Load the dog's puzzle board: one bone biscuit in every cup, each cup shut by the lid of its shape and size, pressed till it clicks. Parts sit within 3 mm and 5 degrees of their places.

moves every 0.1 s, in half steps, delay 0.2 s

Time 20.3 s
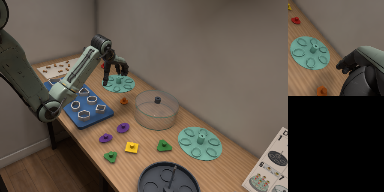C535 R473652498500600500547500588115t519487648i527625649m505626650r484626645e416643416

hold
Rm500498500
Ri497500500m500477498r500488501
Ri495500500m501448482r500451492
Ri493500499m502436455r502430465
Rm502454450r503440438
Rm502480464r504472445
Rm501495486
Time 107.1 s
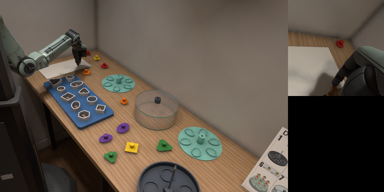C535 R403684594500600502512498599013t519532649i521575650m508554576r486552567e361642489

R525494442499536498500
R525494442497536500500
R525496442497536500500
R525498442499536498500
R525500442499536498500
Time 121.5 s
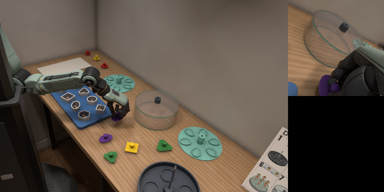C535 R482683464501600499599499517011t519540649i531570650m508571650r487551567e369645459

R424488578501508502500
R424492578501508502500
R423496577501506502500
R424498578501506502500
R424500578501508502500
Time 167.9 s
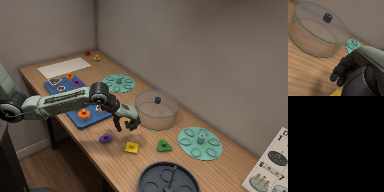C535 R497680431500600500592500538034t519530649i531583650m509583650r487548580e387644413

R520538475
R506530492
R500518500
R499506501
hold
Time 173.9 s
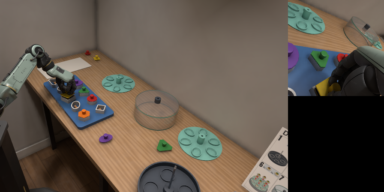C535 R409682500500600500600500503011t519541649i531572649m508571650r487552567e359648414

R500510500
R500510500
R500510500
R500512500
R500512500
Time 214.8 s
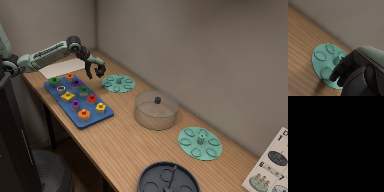C535 R440676540500600499577501564034t520530649i531583650m508583649r486548579e342647495

R470500600502488501500
R470500600502488501500
R469500601503486500500
R470500600503486500500
R469500598502486501500
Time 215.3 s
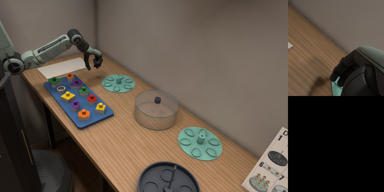C535 R432676568500600499568501573034t520530649i531583650m508583649r486548579e344646501

R470498600502486501500
R470500600503486500500
R469500598503488500500
R469498598501488498500
R470498600500486500500
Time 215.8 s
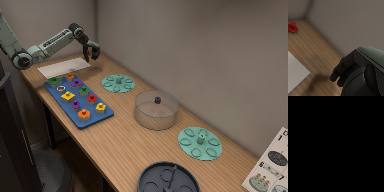C535 R423676596500600499558500582034t520530649i531583650m508583649r486548579e349644511

R470500600502486501500
R470500600503486500500
R470502600503486500500
R471506598503488500500
R472510594502488501500
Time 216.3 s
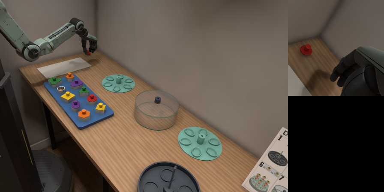C535 R414676623500600499547501588034t520530649i531583650m508583649r486548579e354638525

R473512589502488501500
R477514582503490500500
R479518573501490498500
R482518560501490498500
R486518548503492500500
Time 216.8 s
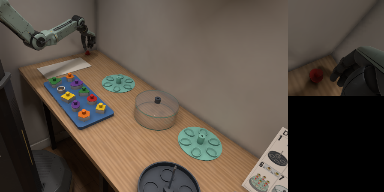C535 R407680648500600499537501593034t520530649i531583650m508583649r486548579e358629542

R491520536503494500500
R494520529
R495520522503498500500
R496520515500496500500
R498520509
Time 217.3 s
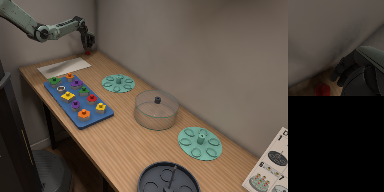C535 R403685660500600499531500595034t520530649i531583650m508583649r486548579e359622552

R499520504
R500514500
hold
hold
hold
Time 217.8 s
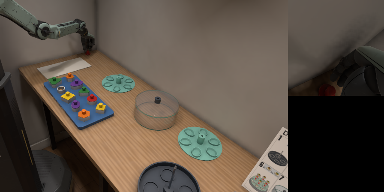C535 R403690661500600499530501596034t520530649i531583650m508583649r486548579e360619555

R500512500t500504500i500497500m501497500
R500522503t500505500i500496500m501496500
R500524503t500505500i500496500m500496500
R500520500t500505500i500495500m500496500
R500512497t500504500i500495500m500496500
Rt500504500i500495500m500496500
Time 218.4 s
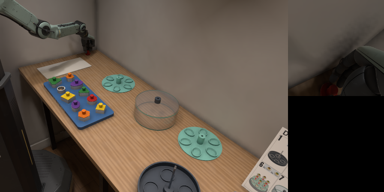C535 R403693662500600499530501595026t520534649i531579650m508579649r486548579e361617557

R500500500t500504500i500495500m500496500
Rt500505500i500495500m500496500
Rt499500500i500497500m500495500
Rt500503499m500499500
Rt501509497i499497499m500498499r500500498
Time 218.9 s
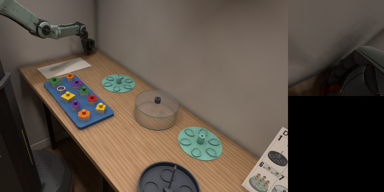C535 R403695661500600499530500595015t520539649i531572650m508574650r486548579e361617557

Rt501515496i499495498m499496498r500500496
Rt501515495i499494497m499495497
Rt501514496i499493498m500493497r500500496
Rm500493497r500500497
Ri498492498r500500497
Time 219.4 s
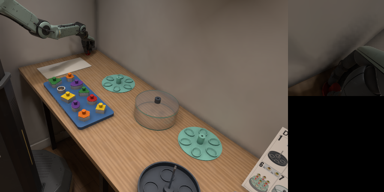C535 R403695661500600499530500595011t520542648i531571650m508573650r486548576e361617557

Rr500501497
hold
R500496500r500501497
R500480497
R499464494r500501497
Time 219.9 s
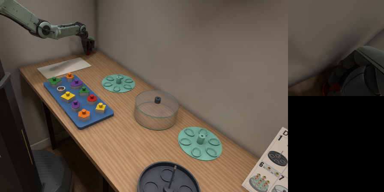C535 R403695661500600499530500595011t520542648i531571650m508572649r486549571e361617557

R498456477
R497456459
R496458448r500501499
R497462438
R496468427
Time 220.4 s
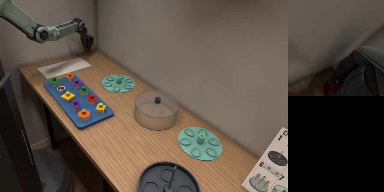C535 R402686657500600500530500595011t520542648i531571650m508572649r486550568e358624550

R494472415
R493474404499502502500
R492478396
R494480394
R494484394499500502500
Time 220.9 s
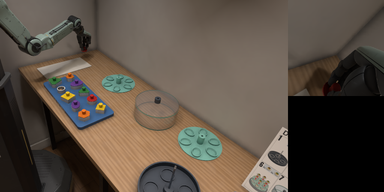C535 R401677636501600500530499595011t520542648i531571650m508572649r486551567e353636533

R492488393
R493490391
R493492391497502500500
R493496391
R492498393
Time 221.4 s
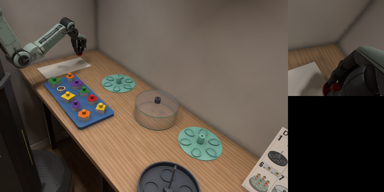C535 R399672607500600501531499595011t520542648i531571650m508572649r486551567e344644512

R492498393
R493500391
R493502391
R493502391499502502500
R493502391
